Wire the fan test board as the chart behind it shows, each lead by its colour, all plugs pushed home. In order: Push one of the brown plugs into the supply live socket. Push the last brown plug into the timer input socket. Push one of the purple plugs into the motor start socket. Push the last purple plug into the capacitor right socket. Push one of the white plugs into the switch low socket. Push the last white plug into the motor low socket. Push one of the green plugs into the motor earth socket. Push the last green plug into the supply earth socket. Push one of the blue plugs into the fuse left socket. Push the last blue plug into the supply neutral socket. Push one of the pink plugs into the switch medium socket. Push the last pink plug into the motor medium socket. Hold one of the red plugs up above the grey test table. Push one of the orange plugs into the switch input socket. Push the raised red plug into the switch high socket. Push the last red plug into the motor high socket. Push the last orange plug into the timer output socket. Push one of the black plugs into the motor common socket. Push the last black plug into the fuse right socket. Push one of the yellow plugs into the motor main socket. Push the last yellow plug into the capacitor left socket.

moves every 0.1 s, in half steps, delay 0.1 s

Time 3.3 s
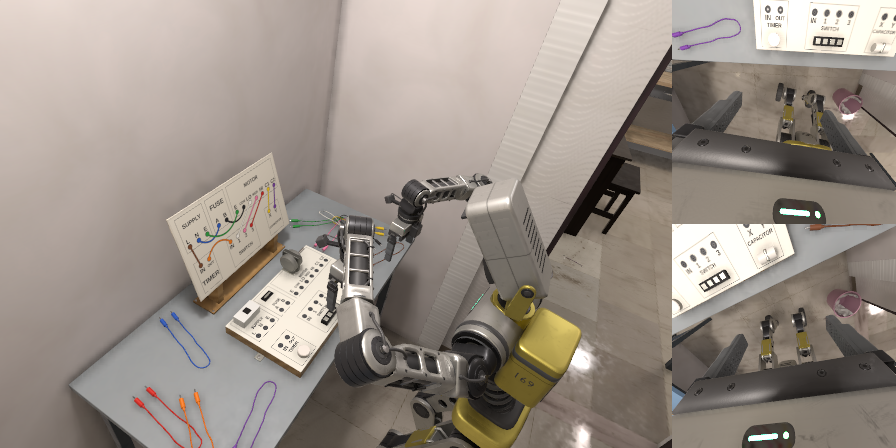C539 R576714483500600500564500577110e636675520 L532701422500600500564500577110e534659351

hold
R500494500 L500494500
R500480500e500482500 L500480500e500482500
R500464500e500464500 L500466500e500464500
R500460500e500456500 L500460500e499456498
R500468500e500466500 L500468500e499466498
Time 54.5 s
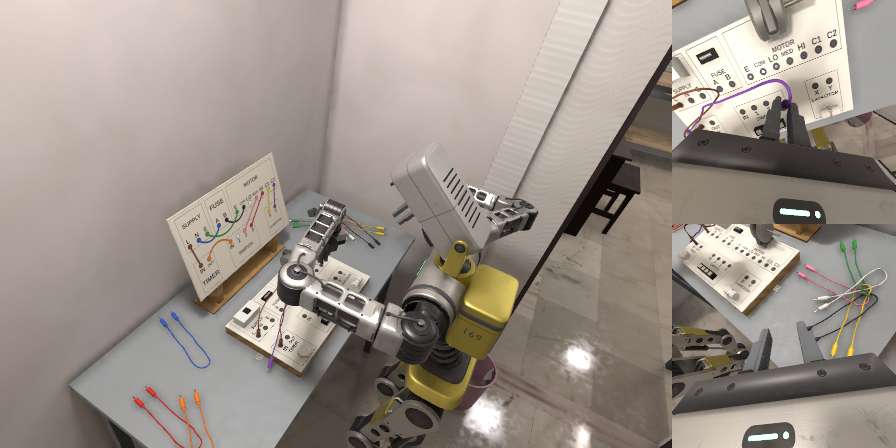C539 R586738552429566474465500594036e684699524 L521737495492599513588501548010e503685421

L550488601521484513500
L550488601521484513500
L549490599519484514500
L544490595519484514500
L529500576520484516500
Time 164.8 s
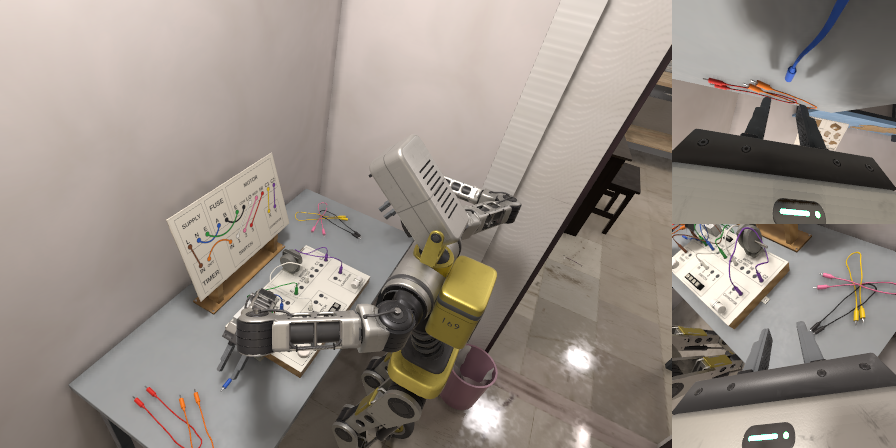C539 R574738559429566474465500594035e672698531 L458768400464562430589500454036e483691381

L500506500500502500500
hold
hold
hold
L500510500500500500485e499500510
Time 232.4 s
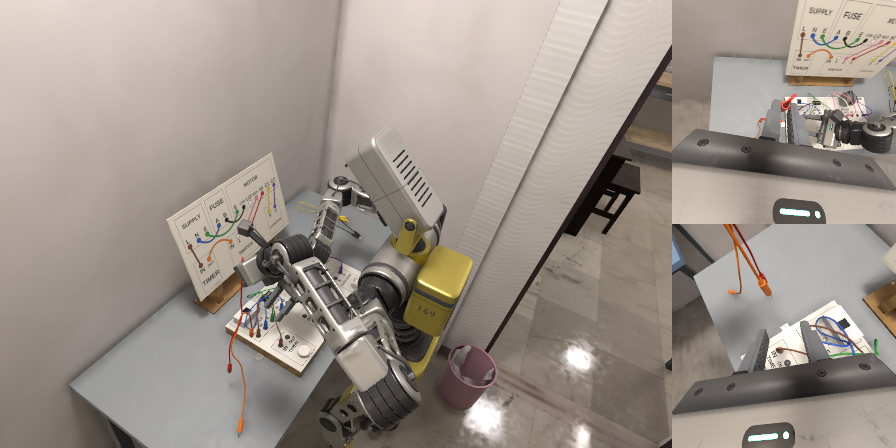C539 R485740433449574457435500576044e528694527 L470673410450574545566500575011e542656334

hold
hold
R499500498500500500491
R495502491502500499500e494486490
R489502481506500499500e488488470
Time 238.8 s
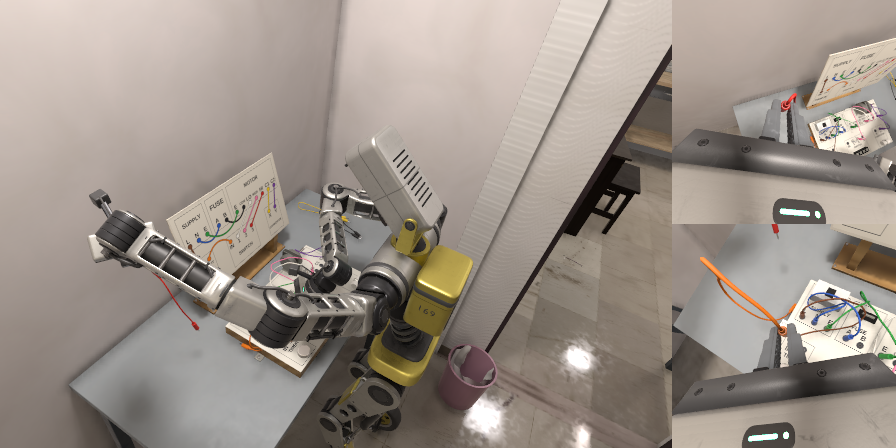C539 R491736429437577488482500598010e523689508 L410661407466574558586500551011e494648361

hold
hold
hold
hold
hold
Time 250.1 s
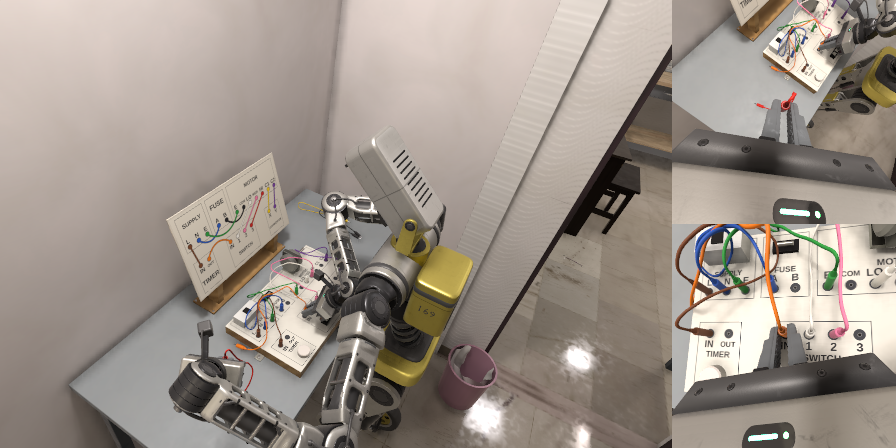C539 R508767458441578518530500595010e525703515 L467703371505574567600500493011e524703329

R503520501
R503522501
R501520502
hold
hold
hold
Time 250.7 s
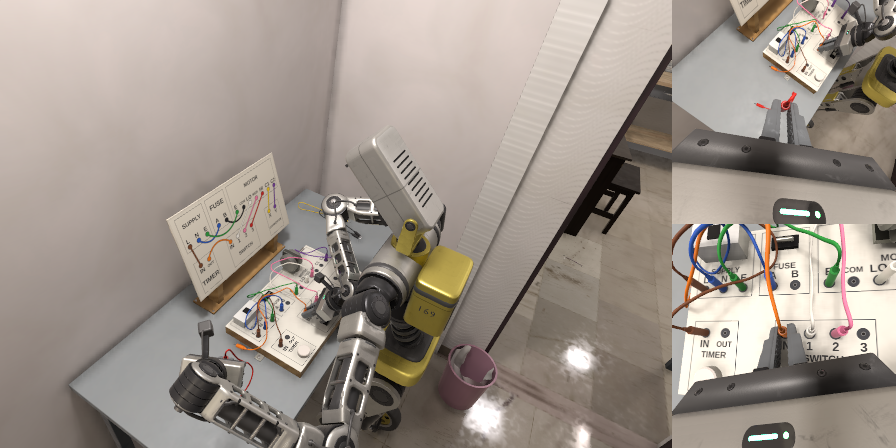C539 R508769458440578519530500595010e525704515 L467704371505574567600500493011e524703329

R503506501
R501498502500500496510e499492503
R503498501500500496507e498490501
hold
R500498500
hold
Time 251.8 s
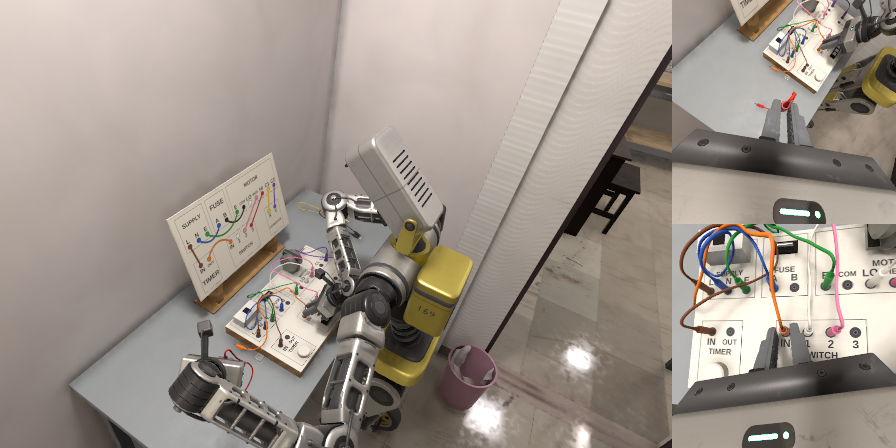C539 R510762458442579518530500595034e525700515 L467703371505574567600500493011e524703329

R506422499501496502500e496458509
R502420512502492503500e501448522
R494428533502488503500e513430548 Le498500501
R469448575500488504500e537420594
R445466611500486504500e570446637
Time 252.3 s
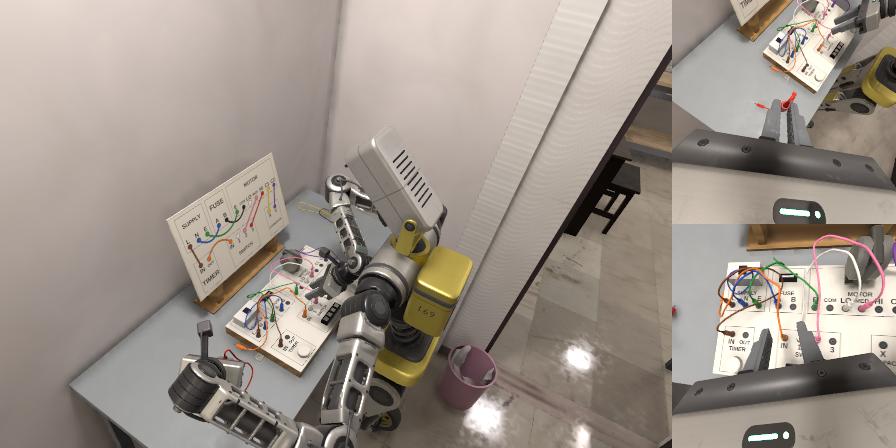C539 R508743465438577514522500597035e528685527 L467703371505574567600500493011e524703329

R438482635500486504500
R449492641502486503500
R475496631502486503500
R502498618500484504500
R516498610500484504500e645496579
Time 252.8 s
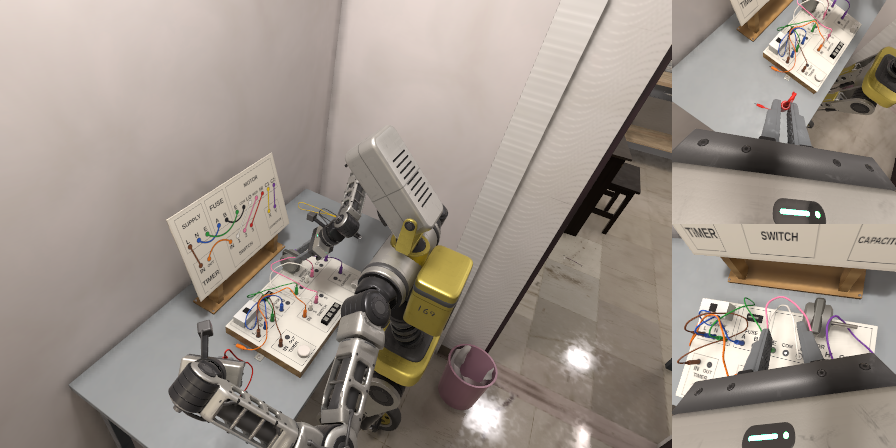C539 R499740500434575506508500600035e560681562 L467704371505574567600500493011e524703329

R521496607500486504500e647496557
R527496602500486504500e649502540
R536498597500486504500e653506527
R549498592500486504500
R560498586500486504500
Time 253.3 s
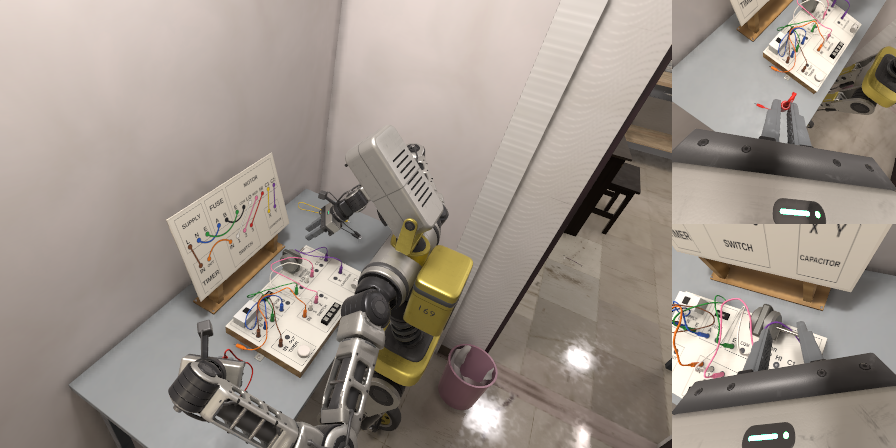C539 R507740526431572496495500600035e600682571 L467703371505574567600500493011e524703329

R564498581500486504500
R564498581502486503500
R572498579502486503500
R581498574500484504500
R587498568500484504500e602556429
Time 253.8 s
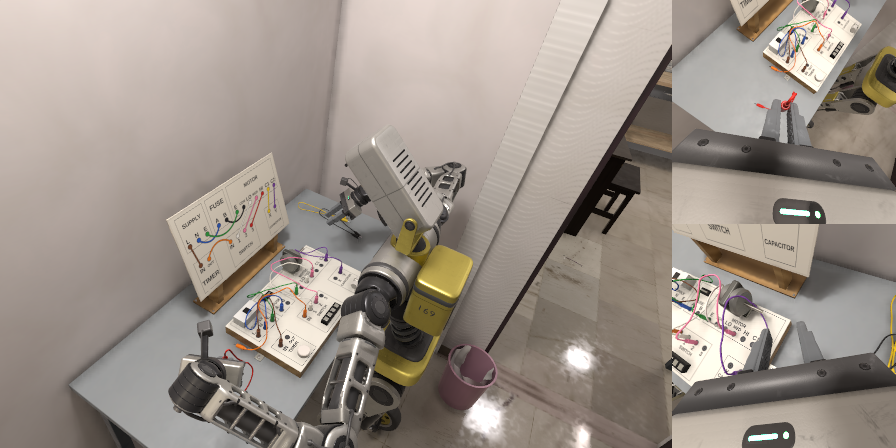C539 R528739549429569486481500598035e637693560 L467703371505574567600500493011e524703329

R590498566499484503500e580554430
R591498564499484503500e566546433
R596498561500484504500e552538437
R601498544499486503500e546538435
R599498529499488503500
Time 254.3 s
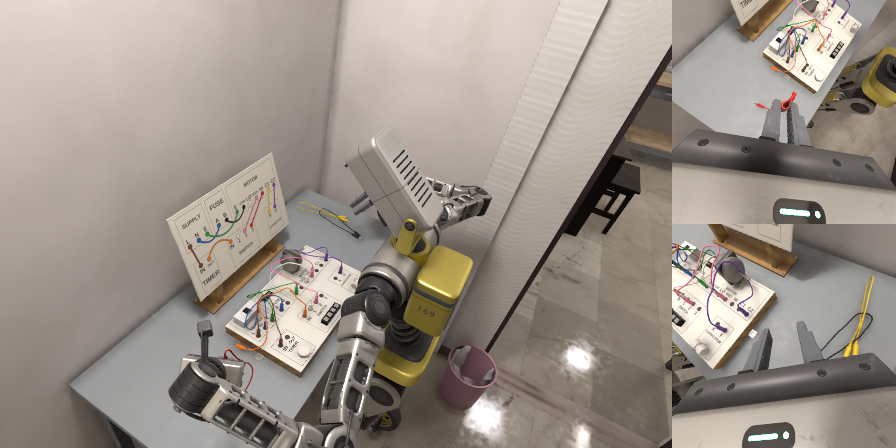C539 R551738563429566477470500595035e654706542 L467703371505574567600500493011e524703329

R567500522500490500500
R532500521
R508500514501496497500
hold
hold
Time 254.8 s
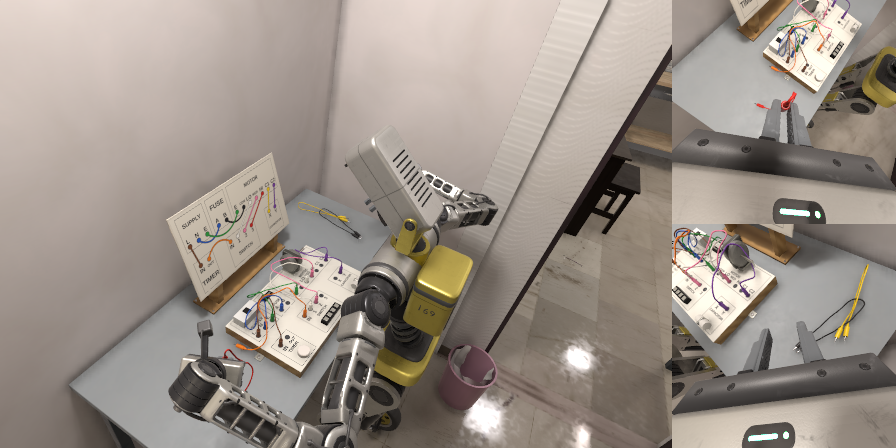C539 R560738567429566474465500594035e656707538 L467704371505574567600500493011e524703329

R500502500500500500500
hold
hold
B498500500
B490500500
B476500500
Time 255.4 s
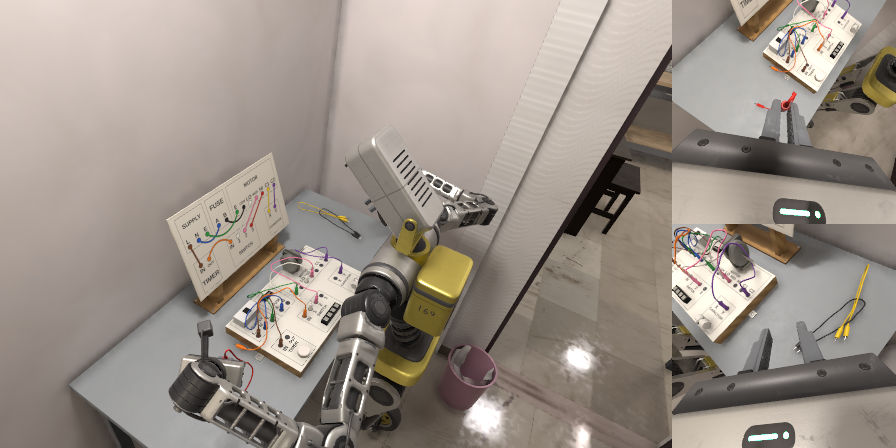C539 R561738567429566474465500594035e658707537 L467704371505574567600500493011e525703329

B463500500
B460500501
B469500501
B486500500
hold
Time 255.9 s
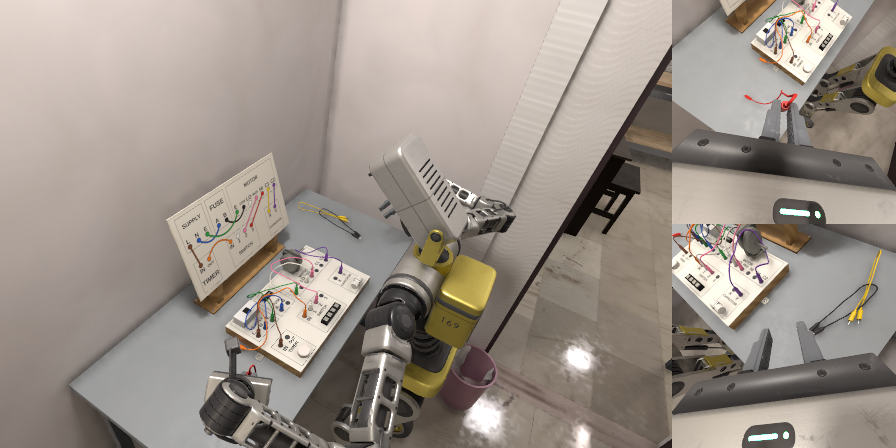C539 R576737558429566474465499594035e671708529 L483703362504574567600500493011e540703321

hold
hold
hold
hold
R500500500
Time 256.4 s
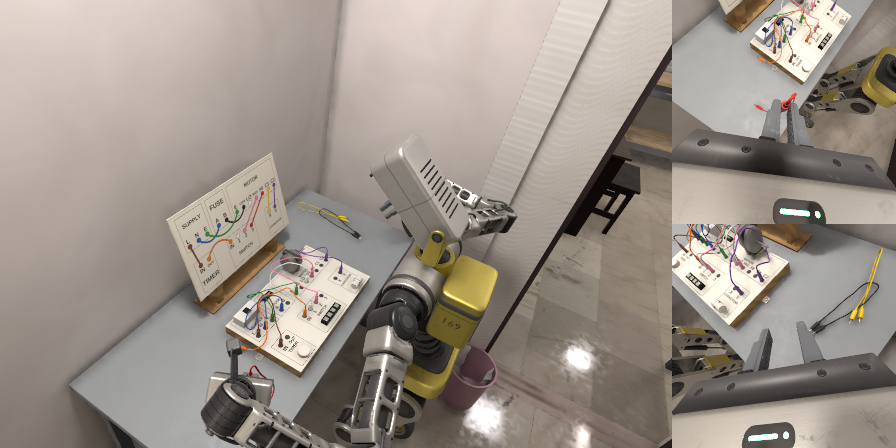C539 R575738559429566474465500594035e671707530 L482703363505574567600500493011e539703321

hold
hold
hold
hold
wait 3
Le493510504
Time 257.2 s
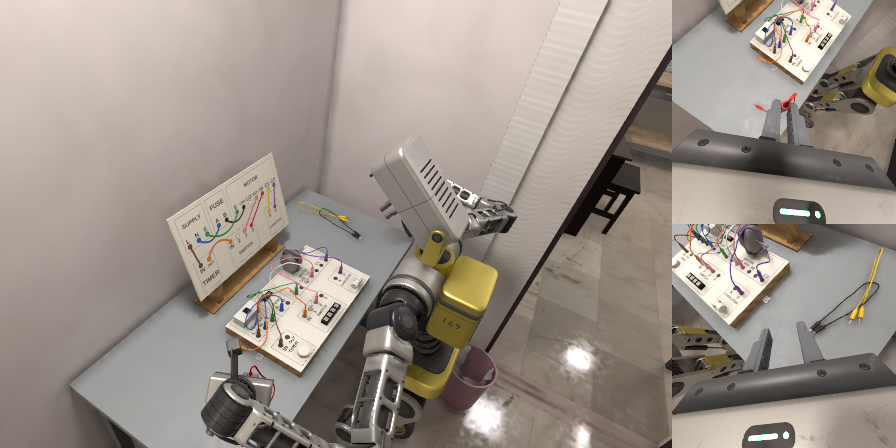C539 R575738559429566474465500594035e671707530 L482704363505574567600500493011e539703321

hold
Le488516507
L500506504502496499500
L499512514504490500500
L499526531512480500500
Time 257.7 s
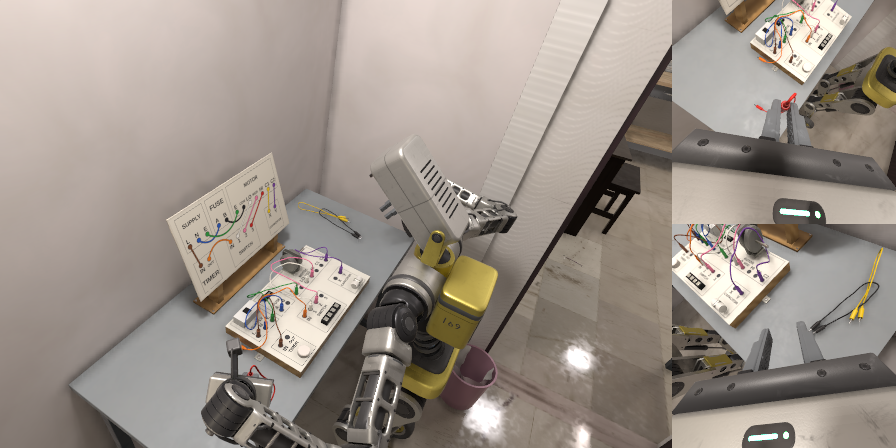C539 R575738559429566474465500594035e671708530 L482704364504574568600500495011e538707322

L497540548517470502500
L485554568523460503500
L470566586528452505500
L454570599530448508500
L443570603529446511500
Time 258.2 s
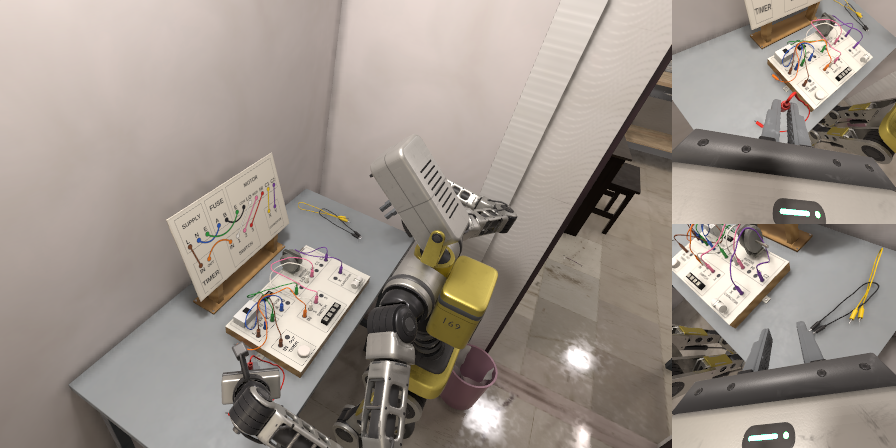C539 R575738559429566474465500594035e671708530 L477718381477560577596500528011e552722325

L440568605526446513500
L444564600522450515500
L455552601517458514500
L470538602511468508500
L483526606503478501500e442550544
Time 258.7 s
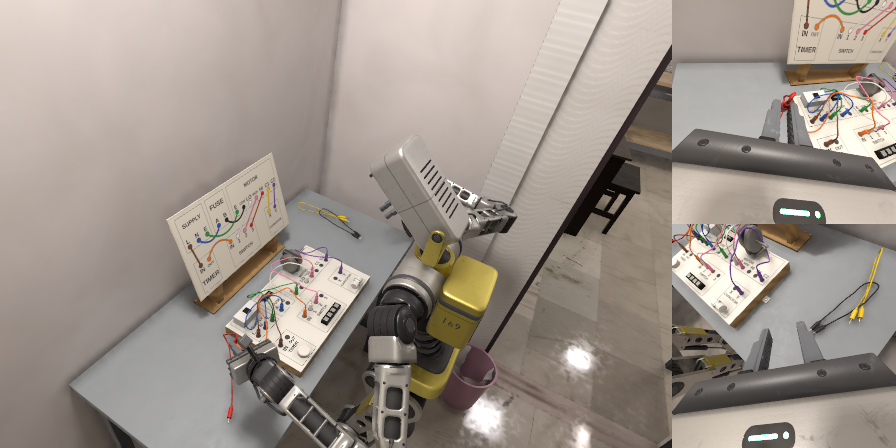C539 R575738559429566474465500594035e671708530 L463734408440541569576500566011e552732331

L499514608495486496500e427558562
L513504610491492491500e414552571
L525502605488496486500e408544577
L534504602487498485500e413538590
L541506598486500487500e425534599
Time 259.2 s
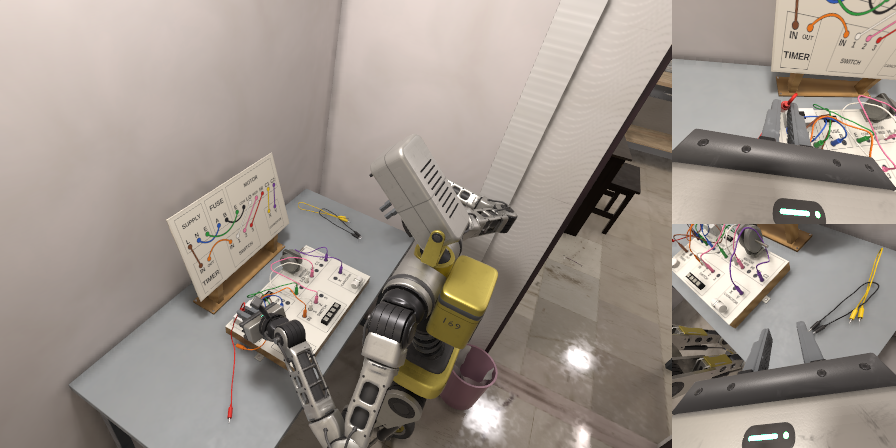C539 R575738559429566474465500594035e671707530 L466737436437549560569500573011e531746351

L549506596486500487500
L560510590487498485500
L567512586487498485500
L572512583488500486500
L575512582488500486500
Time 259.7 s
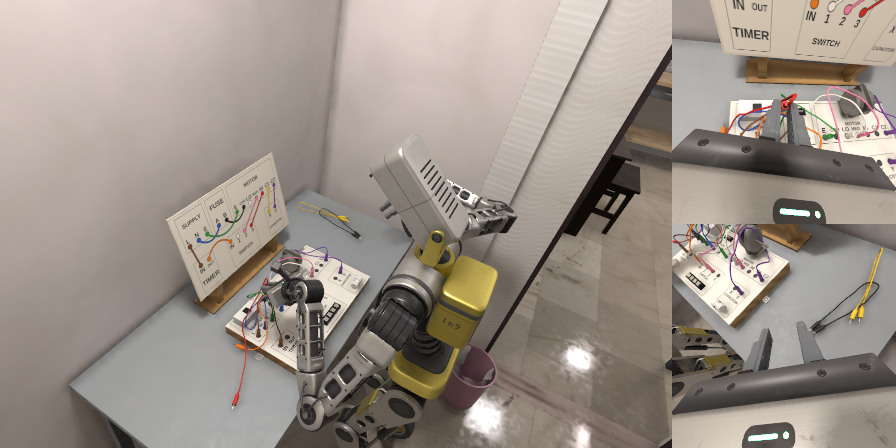C539 R575738559429566474465500594035e671708530 L481739461443563552567500574011e520753381

L583514575487500485500
L587512561488500486500
L582508536491498491500
L576508517494498494500
L572508510496500493500e559520540
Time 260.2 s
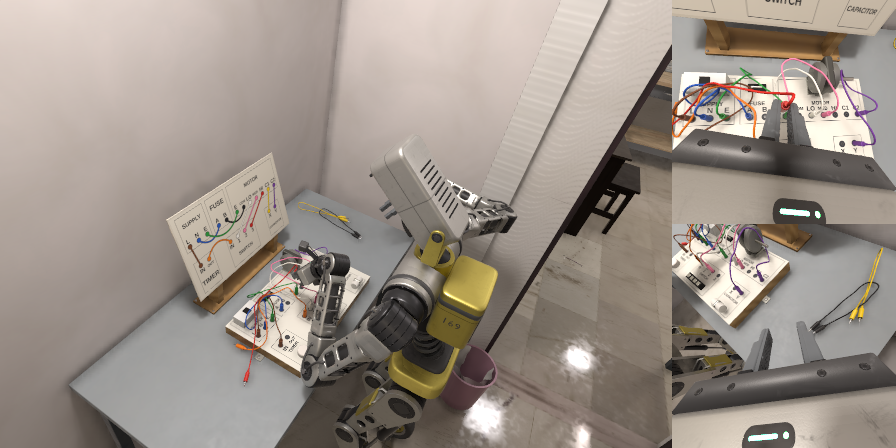C539 R575738559429566474465500594035e671708530 L502742476449574545566501575011e523755403

L572510510496502493500e618534551
L571522513493500492500e608528538
L569538516492498493500e549510509
L546554516e510506481
L520566512498500497500e508510461
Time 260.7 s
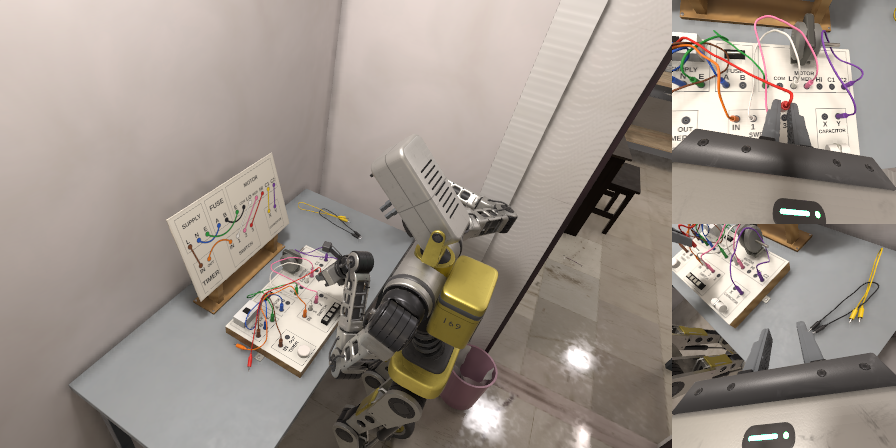C539 R575738559429566474465500594035e671707530 L521749479454579540566501575011e541760409

L506564506
L501552502
L500536500
L500522500
L500510500
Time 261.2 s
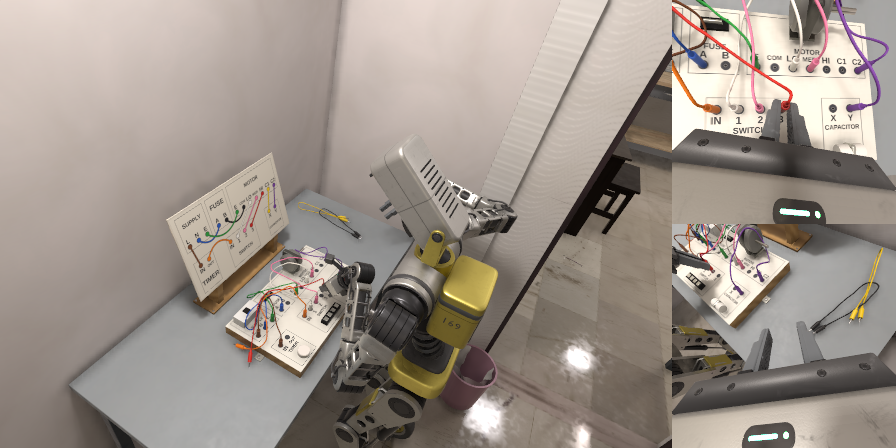C539 R575738559429566474465500594035e671707530 L522762480455580540566500575011e543762401

hold
L500502500
hold
hold
L500502500501500502500
L498504501502500503500
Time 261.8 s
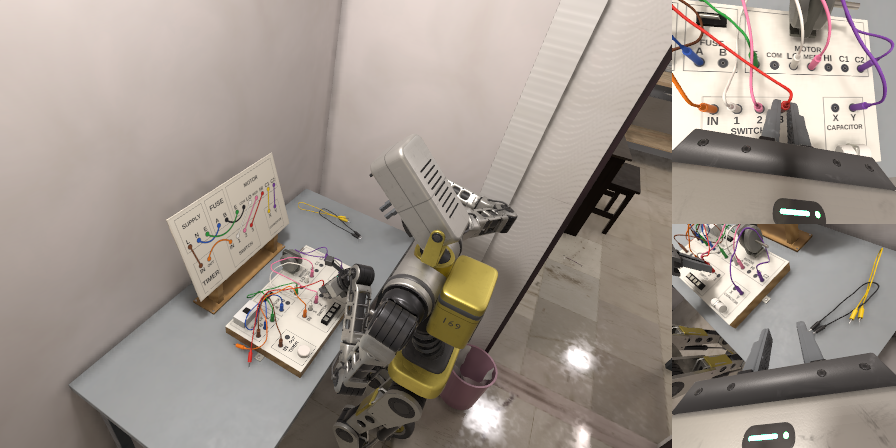C539 R575738559429566474465500594035e671707530 L522763481455579540566500575011e543762400

L498506501502500503500
L498508501504500503500
L500508500
L500508500
L500510500
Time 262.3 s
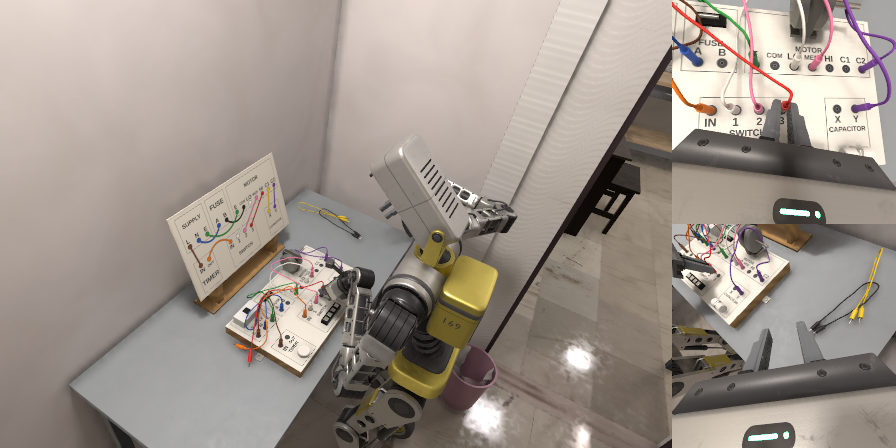C539 R575738559429566474465500594035e671707530 L522765481453578542566500575011e544762397

L499512498
L500516500
L500520500
L501520497
L501522497
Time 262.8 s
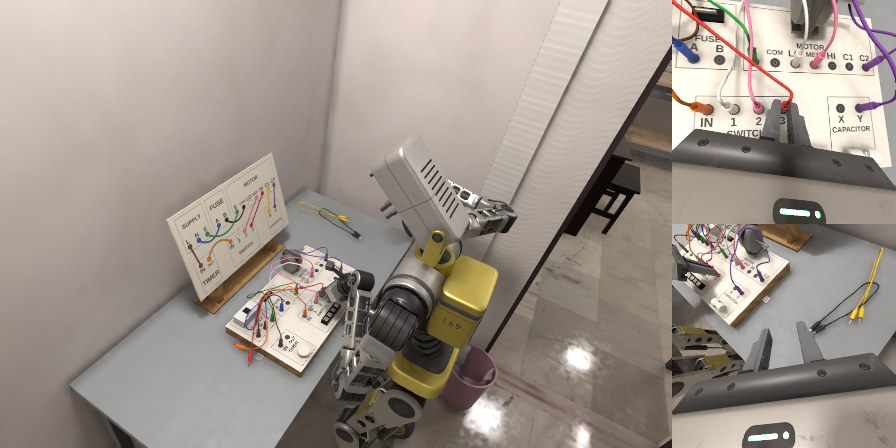C539 R575738559429566474465500594035e671707530 L522767481452576543566499575011e544762395

L501524497
L501524497
L501518497
hold
hold
L501508497
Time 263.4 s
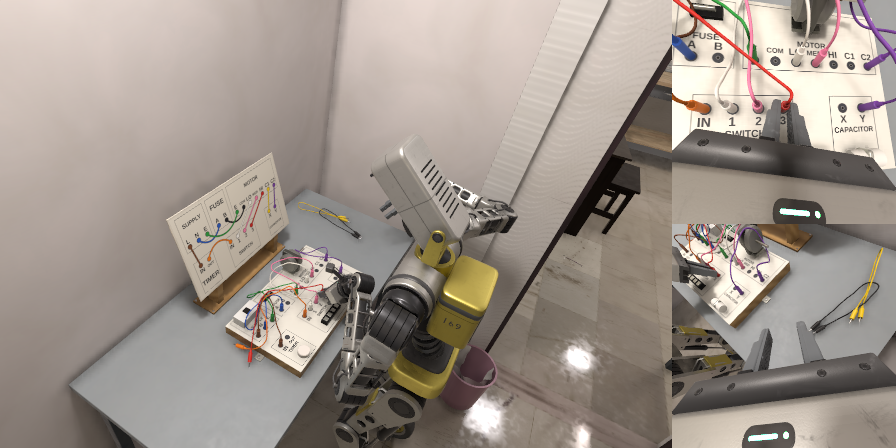C539 R575738559429566474465500594035e671707530 L522768481452576543566499575011e544762394

L501500497494500497510
L501498497496500497507
hold
hold
L500496500
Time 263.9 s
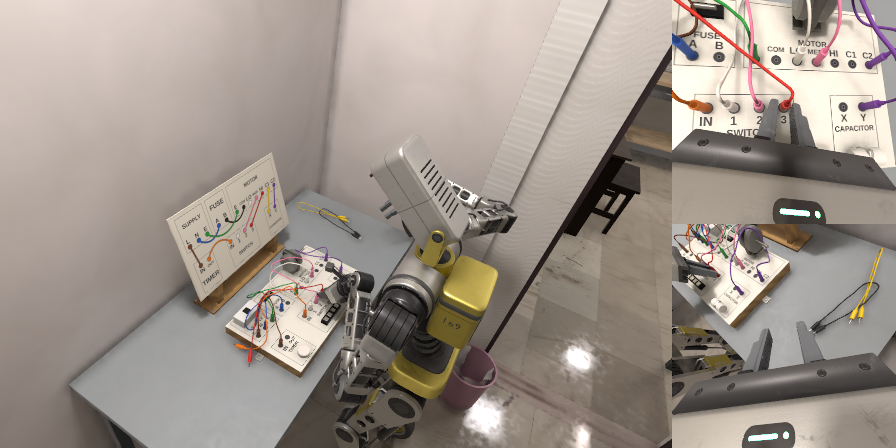C539 R575738559429566474465500594035e671707530 L522768480453577542566500575018e544762395

L502484499
L505470497
L508452493
L508440493e488494539
L506440494e473490542
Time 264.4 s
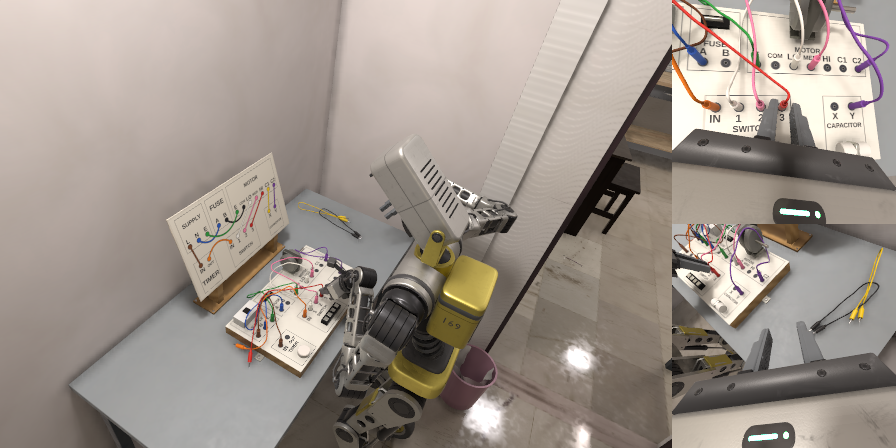C539 R575738559429566474465500594035e671707530 L523759479453577542566500575018e543762401

L503452498e478490538
L502472499
hold
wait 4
L498500501
hold
